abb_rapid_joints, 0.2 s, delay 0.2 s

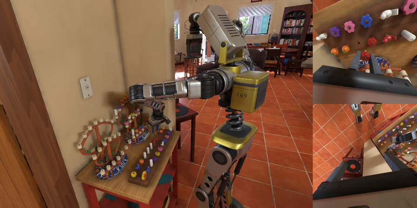R joints 151 27 -108 93 -36 101 -118, 327 -98 1329, 0 0 -100, 0 100 0, 110. L joints 87 47 -124 111 56 -52 75, 418 203 847, 26 -2 -97, 8 100 0, 26. Torso joints 477. Base. Camera -334 864 1456, 68 -62 -38, -69 -72 -6
T_ROB_R: MoveAbsJ [151.3,26.9,-108.1,93.0,-36.1,100.8,-117.7], vmax, fine, tool0;
T_ROB_R: g_MoveTo 110.0;
T_ROB_L: MoveAbsJ [86.9,46.8,-123.9,111.2,55.7,-52.4,75.3], vmax, fine, tool0;
T_ROB_L: g_MoveTo 25.7;
Set_torso [476.5];
Set_base [0.0,0.0,0.0];

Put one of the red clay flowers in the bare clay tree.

T_ROB_R: MoveAbsJ [151.3,27.0,-108.1,93.2,-36.2,100.6,-117.6], vmax, fine, tool0;
T_ROB_L: MoveAbsJ [91.4,64.8,-122.9,112.3,63.7,-51.0,53.5], vmax, fine, tool0;
T_ROB_L: g_MoveTo 21.6;
Set_torso [477.4];
